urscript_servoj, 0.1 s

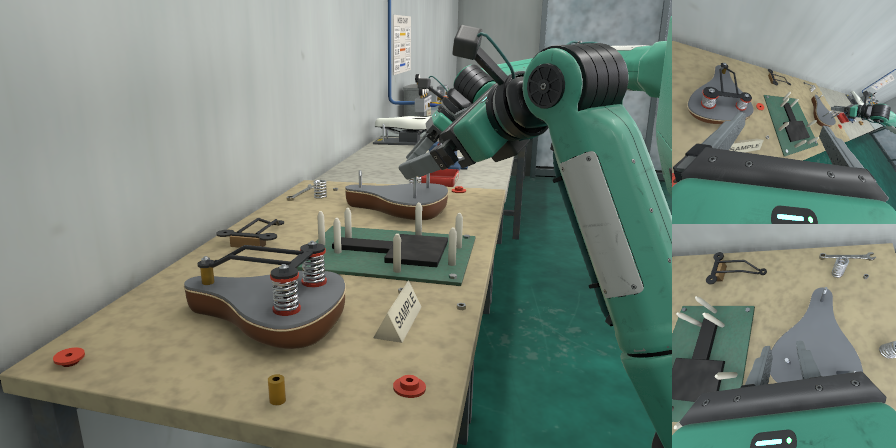R joints 89 60 -93 120 -124 60 54, 622 -245 145, 62 16 -76, 27 -96 1, 36. L joints 8 41 32 144 -98 84 27, 439 312 284, 73 -55 -39, -39 -82 42, 110. Torso joints 593. Base. Camera 283 1029 414, 37 -88 -31, -93 -38 -3
servoj([1.5515, 1.0536, -1.6262, 2.0940, -2.1727, 1.0459, 0.9380]) # right
rq_move(171) # right
servoj([0.1407, 0.7164, 0.5627, 2.5070, -1.7166, 1.4704, 0.4734]) # left
rq_move(0) # left
set_torso([0.593])
set_base([0.000, 0.000, 0.0000])

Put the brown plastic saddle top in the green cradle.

servoj([1.5020, 1.0535, -1.6358, 2.0867, -2.2206, 1.0129, 0.9563]) # right
set_base([0.000, 0.000, -0.0001])
